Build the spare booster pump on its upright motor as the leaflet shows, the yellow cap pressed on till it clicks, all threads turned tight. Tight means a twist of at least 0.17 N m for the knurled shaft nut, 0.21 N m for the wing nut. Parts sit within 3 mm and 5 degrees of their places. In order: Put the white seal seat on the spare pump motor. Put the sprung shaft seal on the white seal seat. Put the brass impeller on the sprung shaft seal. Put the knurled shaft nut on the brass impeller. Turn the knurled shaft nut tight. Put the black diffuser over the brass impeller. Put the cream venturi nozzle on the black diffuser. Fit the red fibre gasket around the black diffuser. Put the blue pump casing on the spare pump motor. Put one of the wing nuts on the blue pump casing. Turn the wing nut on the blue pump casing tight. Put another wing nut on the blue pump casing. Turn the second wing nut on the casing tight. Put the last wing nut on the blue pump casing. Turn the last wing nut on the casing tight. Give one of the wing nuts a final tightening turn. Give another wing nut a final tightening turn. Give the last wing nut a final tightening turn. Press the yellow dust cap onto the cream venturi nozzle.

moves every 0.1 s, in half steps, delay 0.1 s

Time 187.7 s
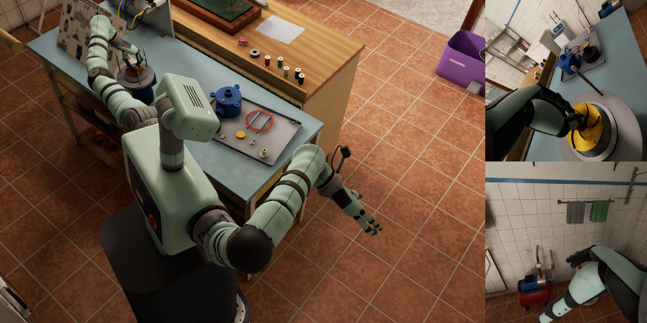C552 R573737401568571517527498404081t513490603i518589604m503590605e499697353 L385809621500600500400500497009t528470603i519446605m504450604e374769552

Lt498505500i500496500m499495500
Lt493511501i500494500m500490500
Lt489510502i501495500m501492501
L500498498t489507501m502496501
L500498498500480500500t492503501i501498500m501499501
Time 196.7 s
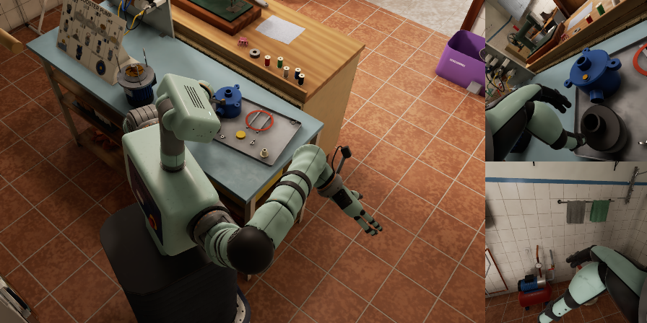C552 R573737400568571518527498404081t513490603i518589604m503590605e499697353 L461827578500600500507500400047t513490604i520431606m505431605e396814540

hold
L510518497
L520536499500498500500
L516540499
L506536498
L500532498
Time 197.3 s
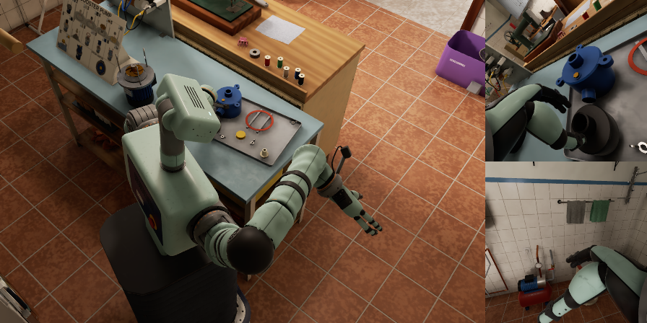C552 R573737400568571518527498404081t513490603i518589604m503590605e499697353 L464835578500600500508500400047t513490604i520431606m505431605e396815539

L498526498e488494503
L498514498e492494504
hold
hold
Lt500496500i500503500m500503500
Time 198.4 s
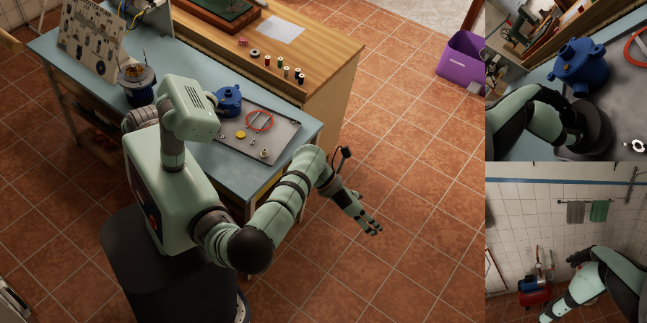C552 R573737400568571518527498404081t513490603i518589604m503590605e499697353 L464840577500600500508500400032t513483605i520439606m505439606e394814540

Lt500499500i500502500m500501500
Lt500492498i499504498m500503498
Lt501484496i499507498m500506497
Lt502480495i499509498m500509497
Li499509498
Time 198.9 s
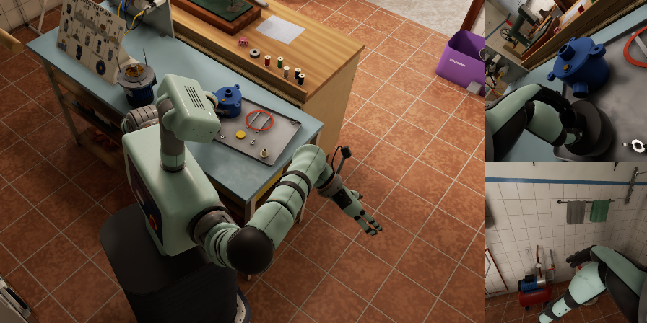C552 R573737400568571518527498404081t513490603i518589604m503590605e499697353 L464841577500600500508500400028t513482604i520441605m506441605e394814540

Lt502481495i499510497m499509497
hold
hold
L498478498
L498456500
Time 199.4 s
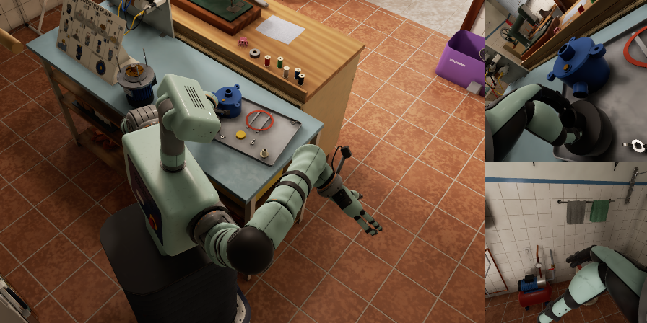C552 R573737400568571518527498404081t513490603i518589604m503590605e499697353 L464839578500600500508500400027t513481604i520442605m505441605e395815540

L496430500502500500500
L492410501506498498500e528506506
L478404507512498495500e513494511
L463402516516498495500e476460532
L449408523520498495500e439422544
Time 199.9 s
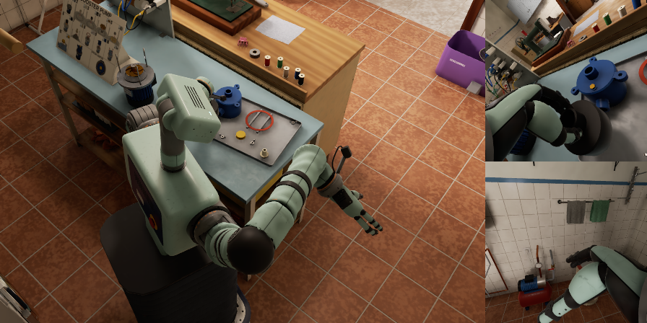C552 R573737400568571518527498404081t513490603i518589604m503590605e499697353 L460816580503600508509508401027t513481604i520442605m505441605e396812544

L442414528522496495500e418406537
L436420530522496497500e421412517
L434424530520498501500e437448494
L432428532518496503500e457482481
L430434537518494503500e470500476
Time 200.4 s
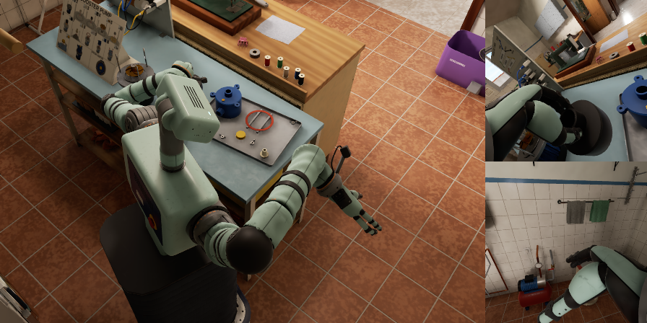C552 R573737400568571518527498404081t513490603i518589604m503590605e499697353 L442794589505596527512526404027t513481604i520442605m505441605e378795546

L426438539516496505500
L422442541510496507500
L418446541506494508500
L417450543503494508500
L415456546496494506500
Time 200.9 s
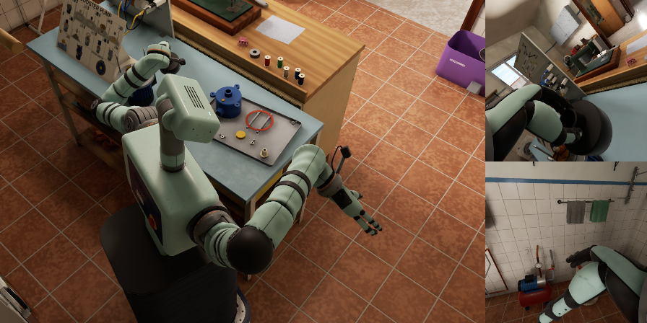C552 R573737400568571518527498404081t513490603i518589604m503590605e499697353 L420779601499594535514535407027t513481604i520442605m505441605e372794541

L415462548492492504500
L413470550486494505500
L411482550480494503500
L411502550474494500500e503480514
L415524549470494496500
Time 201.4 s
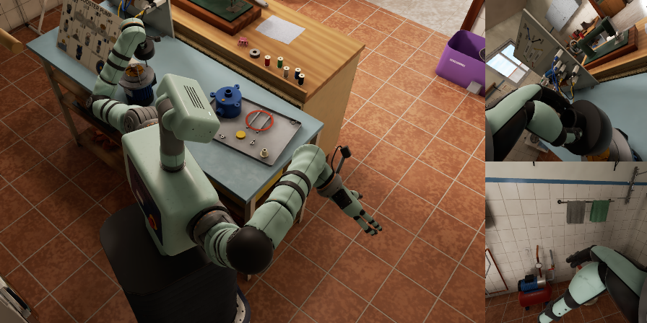C552 R573737400568571518527498404081t513490603i518589604m503590605e499697353 L395774615496598518518519403027t513481604i520442605m505441605e370788543

L432552540472496494500
L454572527478498495500
L475570512488498499500
L492556503496498500500
L500530498498500500500
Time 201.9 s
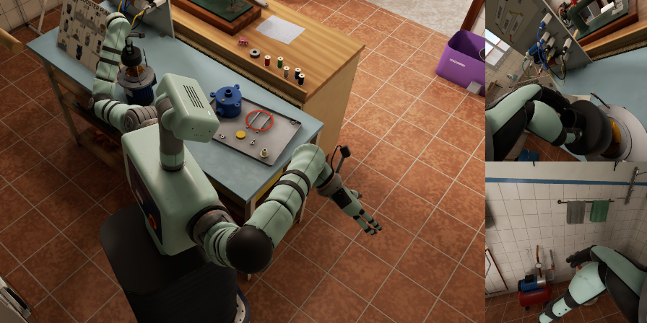C552 R573737401568571517527498404081t513490603i518589604m503590605e499697353 L384791621500600501521501402027t513481604i520442605m505441605e372792542

hold
hold
hold
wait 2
L502496496
hold
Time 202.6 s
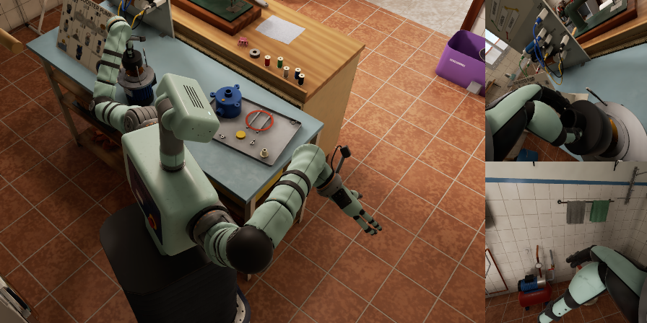C552 R573737401568571517527498404081t513490603i518589604m503590605e499697353 L384792621500600500520500402027t513481604i520442605m505441605e372793542

hold
hold
L502508496
L502522496
L500532498
L500536498e509528489
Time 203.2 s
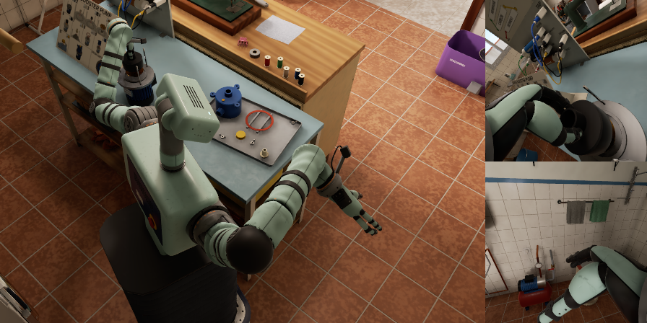C552 R573737400568571517527498404081t513490603i518589604m503590605e499697353 L384796621500600500520500402027t513481604i520442605m505441605e372796540

L500536496
L500530498
L500514498
L500502496
hold
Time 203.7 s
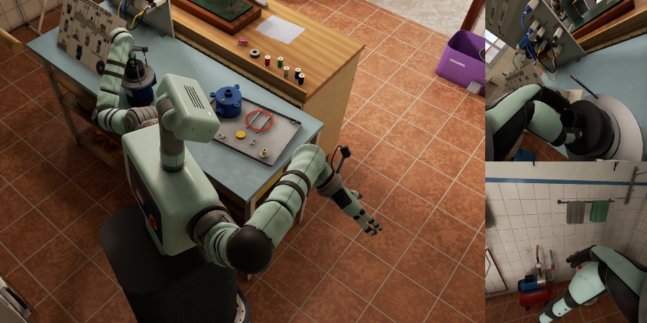C552 R573737401568571517527498404081t513490603i518589604m503590605e499697353 L384805621500600500520500402027t513481604i520442605m505441605e374800538

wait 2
L500496498
L500498498
L500500498
hold
L502498498
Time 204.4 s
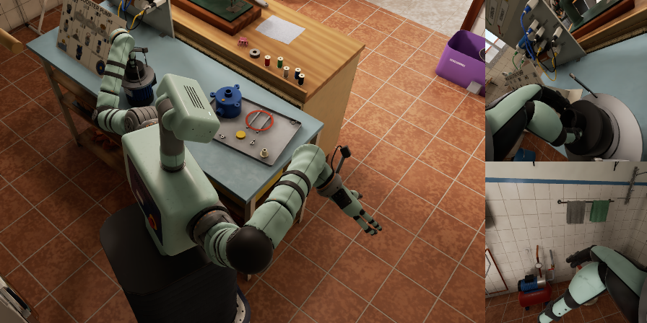C552 R573737400568571517527498404081t513490603i518589604m503590605e499697353 L384805621500600500520500402027t513481604i520442605m505441605e374801537

L502498498
L500498496
L500500496
L500500498
L500500498
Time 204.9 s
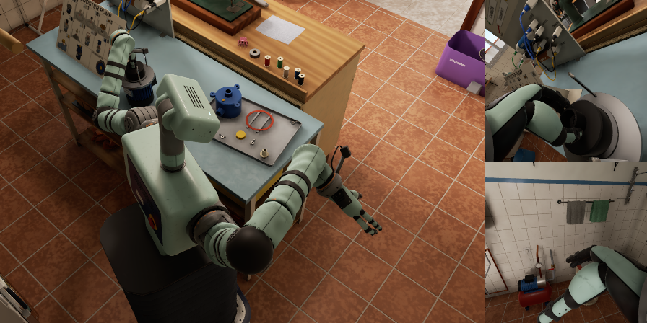C552 R573737400568571518527498404081t513490603i518589604m503590605e499697353 L384806620500600500520500402027t513481604i520442605m505441605e374801537

L500502498
L500502498
L500500498
hold
L500498496
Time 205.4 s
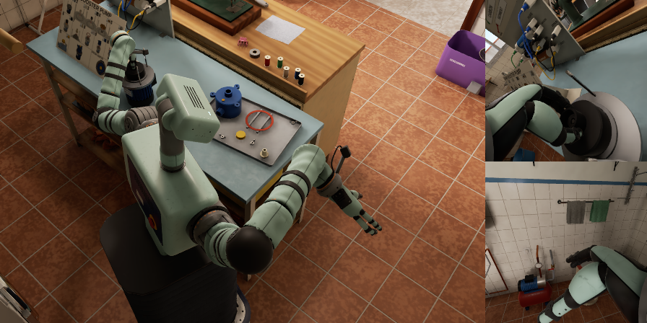C552 R573737400568571518527498404081t513490603i518589604m503590605e499697353 L384807620500600500520500402027t513481604i520442605m505441605e374802537

hold
L500498498
hold
Lt501485496i498508498m501507498
Lt500495499i499503499m500502499
L500496498t500501500i500499500m500499500
Lt500501500i501499500m499499500
Lt500502500i500498500m500498500
Lt500502500i500498500m500498500
Lt500505500i500495500m500495500
Lt500506500i500493500m500493500
Li500494500
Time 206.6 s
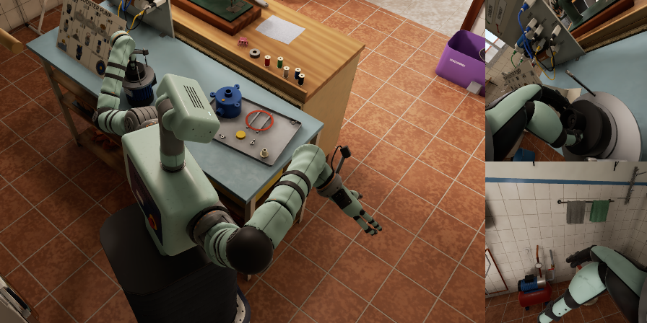C552 R573737400568571518527498404081t513490603i518589604m503590605e499697353 L384808621500600500520500402038t513486604i520436605m505436605e374802537

hold
hold
L502470496502500500500t500494500i500505500m500505500
L508442496504500502500
L525424490510506503500m500505500
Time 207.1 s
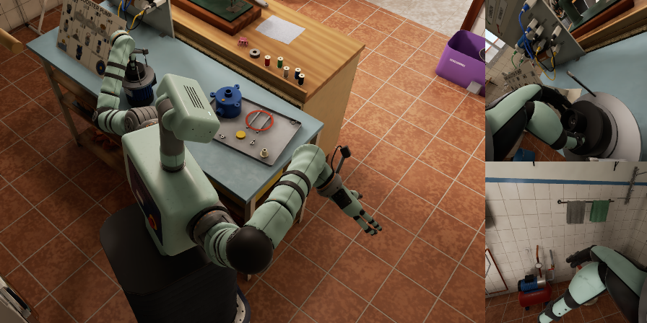C552 R573737401568571517527498404081t513490603i518589604m503590605e499697353 L385804620500600501520501402041t513487604i520434605m505434605e373799538

L545422483518514505500t500496500i500505500m500505500
L565440476522518507500t501500500i499500500m501500500
L582462473524522506500t500495499i499502500m500502499
L592482470524526504500t500499500i500502500m500502500
L596494468520526503500t500497500i500502500m500502500e522532493
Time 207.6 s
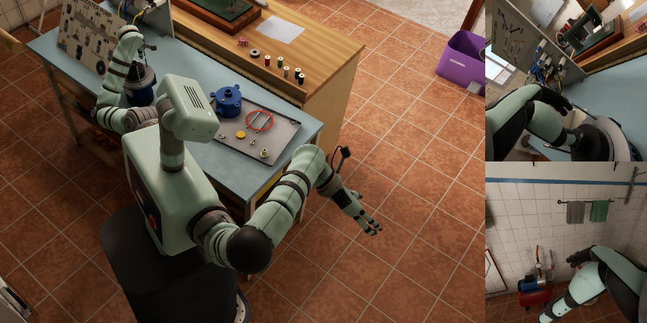C552 R573737400568571517526498404081t513490603i518589604m503590605e499697353 L401789616495598521504521402031t513482604i520439605m505438605e374800538

L598504468518526501500t501490498i500505499m500505499
L598510466516526501500t500498500i500501500m500501500
L596516464512524499500t500493499i500504500m500504500
L596518464508524497500t499505501i500498501m500498501
L596520468506524496500
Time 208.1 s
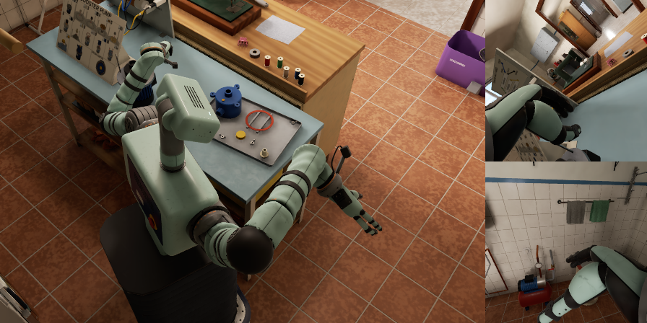C552 R573737400568571517527498404081t513490603i518589604m503590605e499697353 L428791608500593536482535408020t513475603i520443605m505443605e380808537

L596520472506522496500
L597522476504522496500
L597524478500522496500
L595524474500522496500
L592524468498520496500
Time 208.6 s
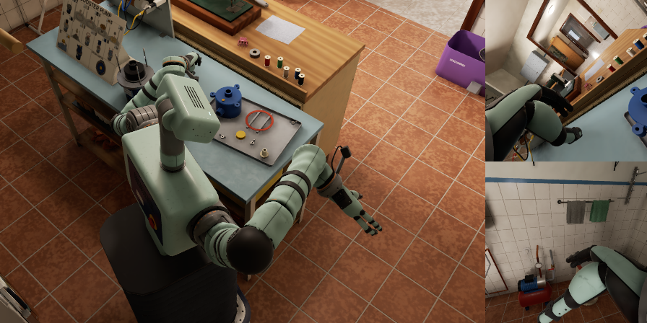C552 R573737400568571517527498404081t513490603i518589604m503590605e499697353 L455798601510592538464539415028t512481604i520440606m505440605e390812540

L590524458496520496500
L587524452496520498500
L583524447494520498500
L578526441492520499500
L574528435492520501500
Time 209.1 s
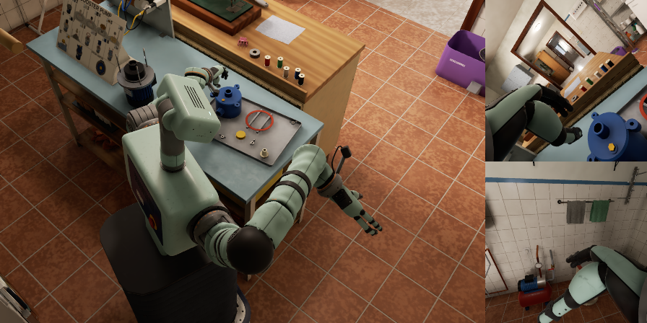C552 R573737400568571517527498404081t513490603i518589604m503590605e499697353 L480806589518593532450536421028t512481604i520440606m505440605e403817542

L570528431490520503500
L564528428490520503500
L559530424490520505500
L553532420488520507500
L547534419487520509500
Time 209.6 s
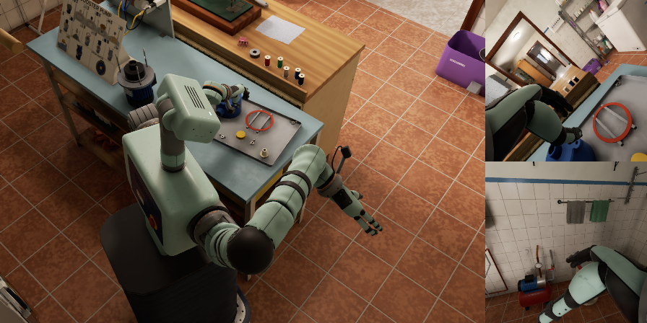C552 R573737400568571517527498404081t513490603i518589604m503590605e499697353 L499815569519596520435528429028t512481604i520440606m505440605e415822539

L543536419487520513500
L543540421487522515500
L548544429487522517500
L550546439487520519500
L537542458489514517500
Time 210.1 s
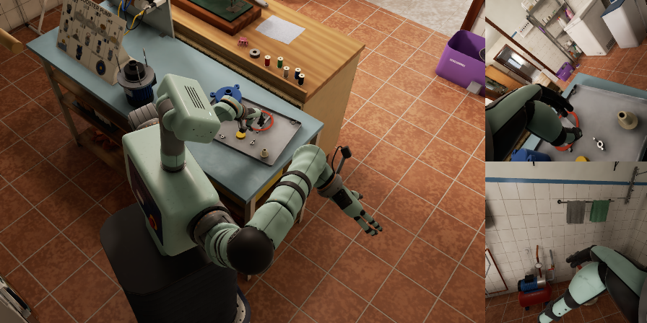C552 R573737400568571518527498404081t513490603i518589604m503590605e499697353 L512827548507600506419509441028t512481604i520440606m505440605e429825534

L522536475491510511500
L509520487
hold
L496496500500500500500
hold
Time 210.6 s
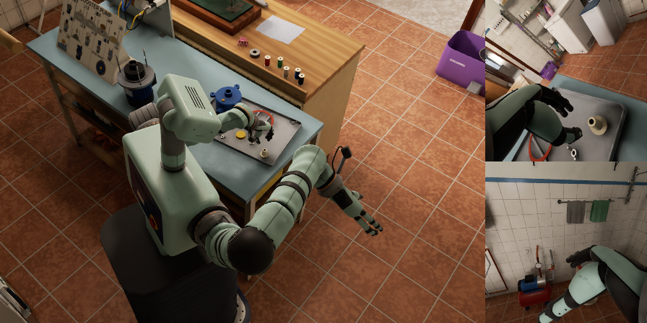C552 R573737400568571518527498404081t513490603i518589604m503590605e499697353 L517834542500600500416500446028t512481604i520440606m505440605e432825533

hold
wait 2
L498498500
L496498502
hold
L498498500
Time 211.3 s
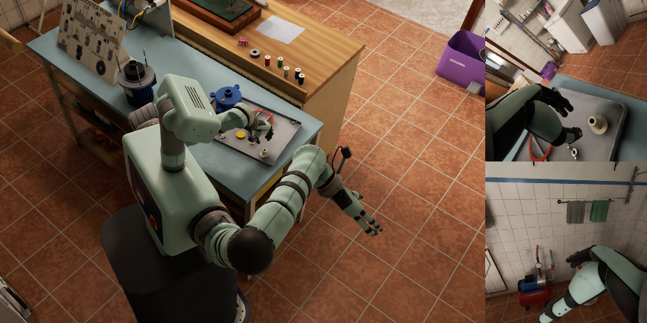C552 R573737400568571518527498404081t513490603i518589604m503590605e499697353 L517834543500600500416500446028t512481604i520440606m505440605e431825533

hold
hold
L503512490
L509526481
L509532481
L505534488
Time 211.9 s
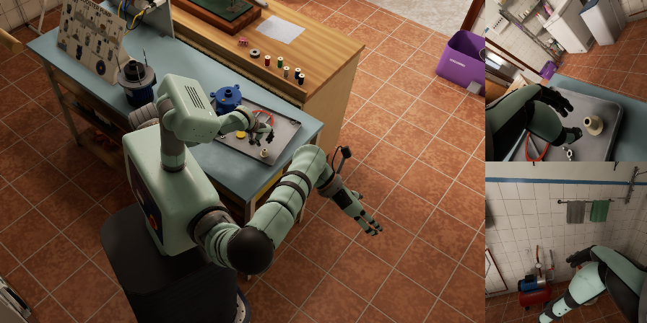C552 R573737400568571518527498404081t513490603i518589604m503590605e499697353 L518838540500600500416500446028t512481604i520440606m505440605e431826531

L502532494
L498526498e488498505
L496524500
L498520500
L498512500
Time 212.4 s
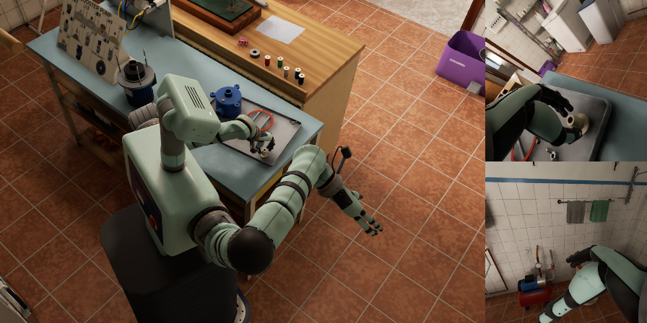C552 R573737400568571518527498404081t513490603i518589604m503590605e499697353 L519847539500600500416500446028t512481604i520440606m505440605e428826531

hold
hold
Lt500497500i500504500m500503500
Lt500495500i500506500m500505500
Li500506500m500505500
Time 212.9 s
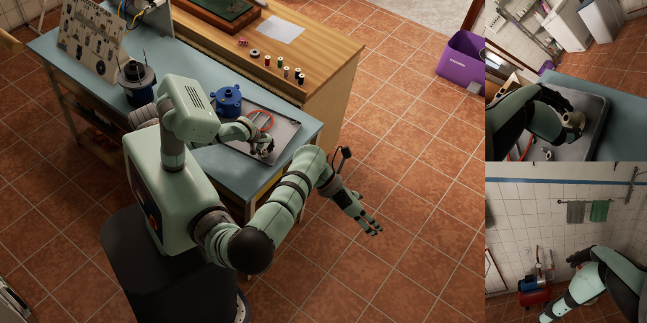C552 R573737400568571518527498404081t513490603i518589604m503590605e499697353 L519848539500600500416500446023t512479604i520444606m505443605e428827531

Lt500496500i500506500m500505500
Lt500497500i500506500m500505500
Lt500497500i500506500m500505500
Lt500501500i500501499m500505500
Lm500505500
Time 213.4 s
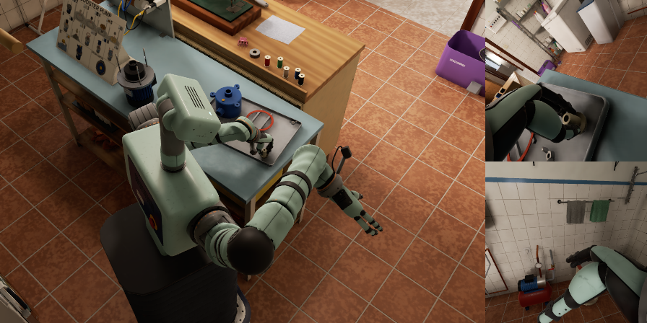C552 R573737400568571518527498404081t513490603i518589604m503590605e499697353 L519848539500600500416500446014t512476605i520450606m505450606e428827531

Lt501498499i500504499m500501499
Lt501491498i499506499m500501499
Lt501489498i499506499m500501499
Lt501489497i499506498m500503498
Lm500504498
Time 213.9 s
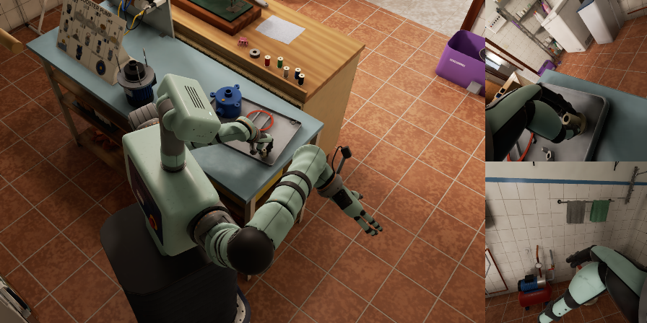C552 R573737400568571518527498404081t513490603i518589604m503590605e499697353 L519848539500600500416500446011t512475604i520451606m505451605e428827531

Li499507498
hold
Lt501490498i498507498
hold
L498494500t501489497
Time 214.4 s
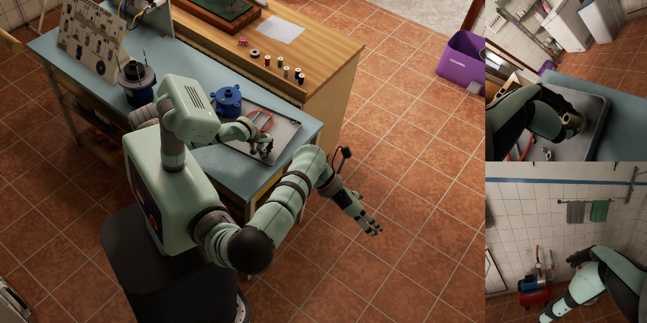C552 R573737400568571518527498404081t513490603i518589604m503590605e499697353 L519848539500600500416500446011t512475604i521452606m505451605e428827531

L494478502502498498500
L484458507502496496500
L463446518505494490500i498508497
L442438534509490485500t502488496m500505498
L431438544511488485500t502487496i498509497
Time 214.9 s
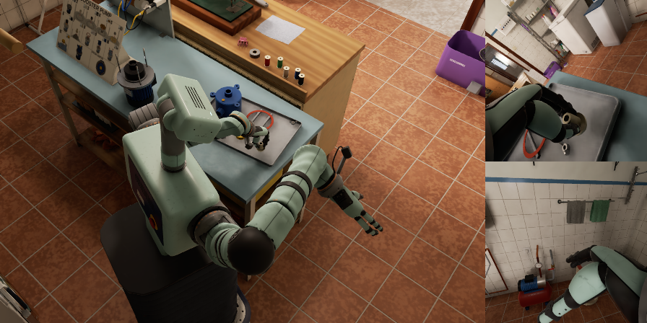C552 R573737400568571518527498404081t513490603i518589604m503590605e499697353 L511837544508600504419509442011t512474604i521452606m506451605e421826532

L429440553511486485500
L436442560511484487500m499505498
L440444568511484489500e445476522
L438446568511486491500
L434448564512486495500
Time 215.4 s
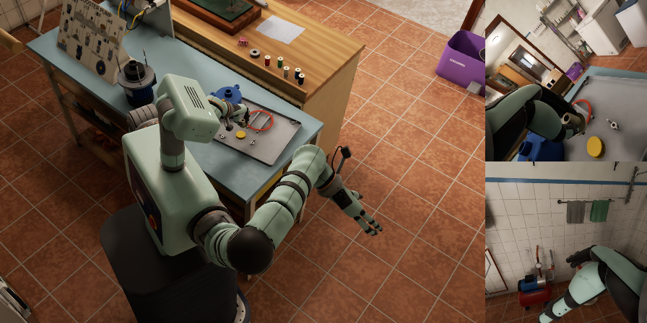C552 R573737400568571518527498404081t513490603i518589604m503590605e499697353 L494822561518597516429524434010t512474604i521452606m505451605e405821536

L430450563512484497500
L426452559510484497500
L423454553510484499500
L421454551510486501500
L417454547508486501500
